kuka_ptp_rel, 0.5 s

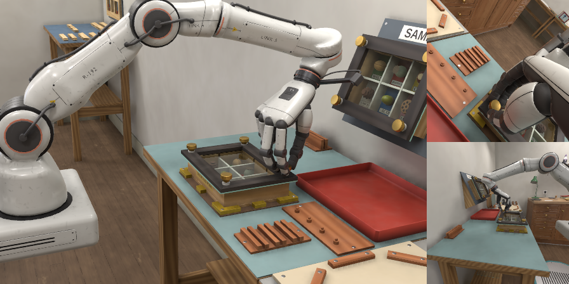R joints 7 46 59 -68 139 102, 625 -143 92, 0 -1 -100, -95 -31 0, 16, tips 21 48 176, 34 85 178, 9 86 177, -14 59 82, -30 58 75. Torso joints 469. Base. Camera 14 -1145 555, 37 87 -33, 92 -39 1

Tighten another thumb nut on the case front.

PTP_REL {A1 7.93, A2 5.85, A3 -10.15, A4 11.19, A5 13.92, A6 25.76}
GRIP(0.9)
SET_ring({ring_x -1.0, ring_y 1.8, ring_z -1.8})
SET_little({little_x -0.6, little_y 0.6, little_z -1.6})
